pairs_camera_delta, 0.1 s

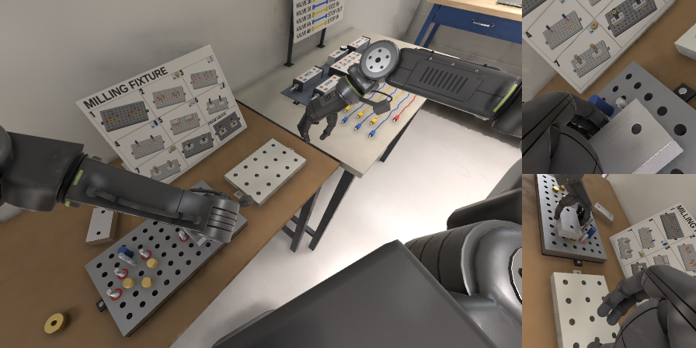R 135 -94 559, 0 61 79, -100 2 -2, 25, tips 12 21 104, 20 58 105, 6 58 105, -8 34 56, -18 33 50. L -137 121 561, 0 61 79, 72 55 -42, 51, tips 13 -8 104, 18 -72 105, 4 -72 105, -10 -71 102, -23 -71 92. Base. Camera 582, 0 -61 -79

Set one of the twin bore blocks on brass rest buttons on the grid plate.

R: position x=+0 y=+0 z=+0 rotation rx=+0.1 ry=+0.0 rz=+0.0 grip=-1 thumb thumb_x=+0 thumb_y=+0 thumb_z=+0 index index_x=+0 index_y=+0 index_z=+0 middle middle_x=+0 middle_y=+0 middle_z=+0 ring ring_x=+0 ring_y=+0 ring_z=+0 little little_x=+0 little_y=+0 little_z=+0 | L: position x=-2 y=+3 z=+1 rotation rx=+1.9 ry=+1.7 rz=+0.6 grip=-15 thumb thumb_x=-1 thumb_y=-17 thumb_z=-2 index index_x=+0 index_y=+7 index_z=-1 middle middle_x=+0 middle_y=+4 middle_z=-1 ring ring_x=+0 ring_y=+2 ring_z=+0 little little_x=+0 little_y=+1 little_z=+0 | base forward=+0 left=+0 turn_left=+0.0
